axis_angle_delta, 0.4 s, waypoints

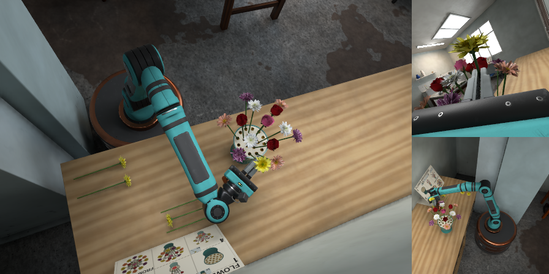R 752 194 1106, -27 92 28, 91 33 -24, 4. Base. Camera 832 -184 1968, -26 28 -92, 51 85 11

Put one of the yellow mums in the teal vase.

position: -0.5 0.5 -1.5; rotation: -0.07 1.00 0.01 0.6; gripper: 0.6
base: 0.0 0.0 0.0
